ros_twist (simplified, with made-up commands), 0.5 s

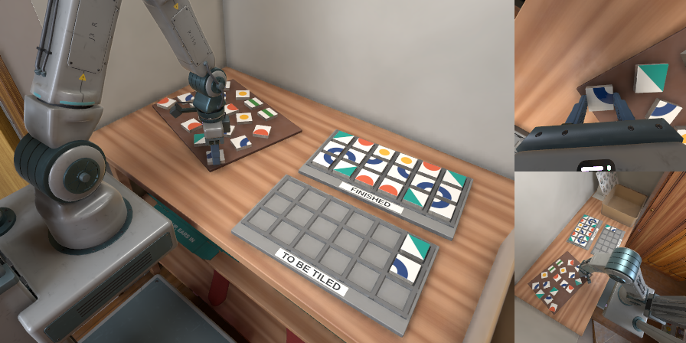R 422 3 847, -1 -1 -100, 64 77 -1, 47. Base. Camera -75 -561 1456, 57 47 -67, 64 -77 0

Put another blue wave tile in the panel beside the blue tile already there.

twist: {linear: {x: -0.003, y: -0.022, z: 0.054}, angular: {x: 0.00, y: 0.00, z: -0.05}}
gripper: {position: 0.037}
cmd_vel: {linear: {x: 0.000, y: 0.000}, angular: {z: 0.000}}
